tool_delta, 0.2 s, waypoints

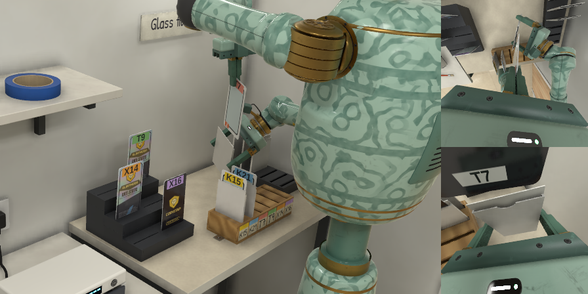R 80 718 1715, -74 64 -21, -50 -32 80, 93. L 88 480 1660, 12 99 1, 86 -11 49, 1. Base. Camera 875, 4 38 93, 99 -10 0

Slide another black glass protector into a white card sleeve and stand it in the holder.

R504500503501500498490 L503501505499501498499 B500500500
